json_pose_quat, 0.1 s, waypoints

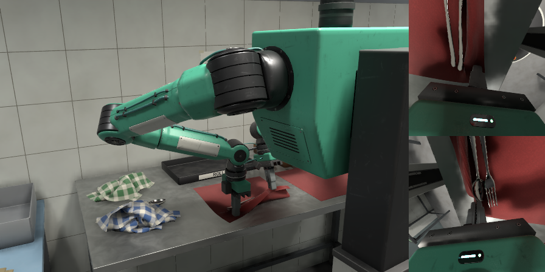R 378 -112 55, -34 2 -94, 94 -7 -35, 2. L 349 64 16, 0 0 -100, -100 8 0, 0. Base. Camera -508 642 567, 85 -46 -27, -48 -87 -3
{"right": {"position": [0.378, -0.112, 0.055], "rotation": [0.127, -0.722, -0.669, 0.121], "gripper": 0.002}, "left": {"position": [0.349, 0.064, 0.016], "rotation": [0.001, 0.678, -0.735, 0.002], "gripper": 0.000}, "base": [0.000, 0.000, 0.000]}

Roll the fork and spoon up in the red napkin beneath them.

{"right": {"position": [0.379, -0.111, 0.055], "gripper": 0.004}, "left": {"position": [0.349, 0.064, 0.018], "rotation": [-0.003, 0.678, -0.735, 0.004], "gripper": 0.028}}
